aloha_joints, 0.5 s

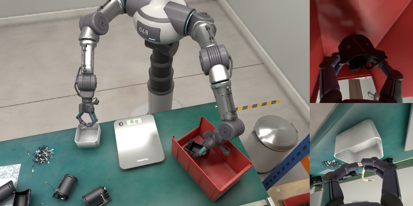R joints 101 -6 27 53 -45 -20 -60, 520 -21 828, 53 23 -82, -25 96 11, 6, tips 0 -10 84, 8 5 83, -8 9 86. L joints 108 31 -26 57 47 -64 108, 379 388 821, 20 -39 -90, 96 -8 25, 51, tips 0 32 96, 8 -31 97, -8 -30 97. Torso joints 273. Camera 809 466 1613, -52 -33 -79, -53 85 0
[1.889, 0.539, -0.457, 0.995, 0.824, -1.122, 1.882, 0.62, 0.000, 0.032, 0.096, 0.008, -0.031, 0.097, -0.008, -0.030, 0.097, 1.769, -0.100, 0.472, 0.917, -0.781, -0.348, -1.054, 0.08, 0.000, -0.010, 0.084, 0.008, 0.005, 0.083, -0.008, 0.009, 0.086, 0.273]

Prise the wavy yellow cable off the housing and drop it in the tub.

[1.833, 0.549, -0.426, 0.964, 0.838, -1.104, 1.872, 0.44, 0.000, 0.012, 0.093, 0.008, -0.013, 0.094, -0.008, -0.013, 0.094, 1.769, -0.100, 0.472, 0.917, -0.781, -0.348, -1.054, 0.00, 0.000, -0.008, 0.082, 0.008, 0.006, 0.084, -0.008, 0.005, 0.083, 0.274]
